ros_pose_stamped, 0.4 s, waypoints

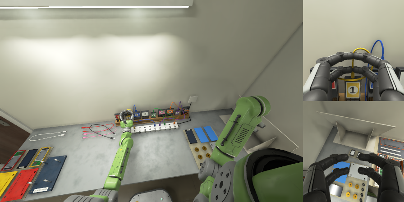R 357 -589 331, 16 -62 -77, -97 -26 1, 20, tips 19 -18 131, 18 18 131, -18 18 130, -18 -18 131. L 680 103 166, 98 -3 17, -3 -100 -2, 0, tips 19 5 131, 18 -6 132, -18 -9 130, -18 6 131. Base. Camera 114 -14 808, 71 -11 -69, -15 -99 0
right_pose: {position: {x: 0.3573, y: -0.5890, z: 0.3306}, orientation: {x: 0.746, y: -0.572, z: 0.269, w: 0.209}}
right_gripper: {position: 0.0200}
right_thumb: {thumb_x: 0.0185, thumb_y: -0.0178, thumb_z: 0.1306}
right_index: {index_x: 0.0184, index_y: 0.0182, index_z: 0.1306}
right_middle: {middle_x: -0.0184, middle_y: 0.0177, middle_z: 0.1305}
right_ring: {ring_x: -0.0184, ring_y: -0.0179, ring_z: 0.1305}
left_pose: {position: {x: 0.6797, y: 0.1028, z: 0.1663}, orientation: {x: 0.644, y: -0.018, z: 0.765, w: 0.004}}
left_gripper: {position: 0.0000}
left_thumb: {thumb_x: 0.0187, thumb_y: 0.0048, thumb_z: 0.1312}
left_index: {index_x: 0.0184, index_y: -0.0064, index_z: 0.1315}
left_middle: {middle_x: -0.0184, middle_y: -0.0087, middle_z: 0.1305}
left_ring: {ring_x: -0.0184, ring_y: 0.0062, ring_z: 0.1308}
base: {forward: 0.0000, left: 0.0000, turn_left: 0.000}

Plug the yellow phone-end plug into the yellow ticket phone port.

right_pose: {position: {x: 0.3574, y: -0.5890, z: 0.3306}, orientation: {x: 0.746, y: -0.572, z: 0.269, w: 0.209}}
right_gripper: {position: 0.0201}
right_thumb: {thumb_x: 0.0190, thumb_y: -0.0184, thumb_z: 0.1306}
right_index: {index_x: 0.0184, index_y: 0.0187, index_z: 0.1303}
right_middle: {middle_x: -0.0184, middle_y: 0.0171, middle_z: 0.1300}
right_ring: {ring_x: -0.0184, ring_y: -0.0172, ring_z: 0.1302}
left_pose: {position: {x: 0.6798, y: 0.1028, z: 0.1659}, orientation: {x: 0.643, y: -0.011, z: 0.766, w: 0.009}}
left_gripper: {position: 0.0201}
left_thumb: {thumb_x: 0.0186, thumb_y: 0.0190, thumb_z: 0.1305}
left_index: {index_x: 0.0184, index_y: -0.0185, index_z: 0.1305}
left_middle: {middle_x: -0.0184, middle_y: -0.0178, middle_z: 0.1310}
left_ring: {ring_x: -0.0184, ring_y: 0.0184, ring_z: 0.1304}
base: {forward: -0.0001, left: -0.0005, turn_left: -0.001}
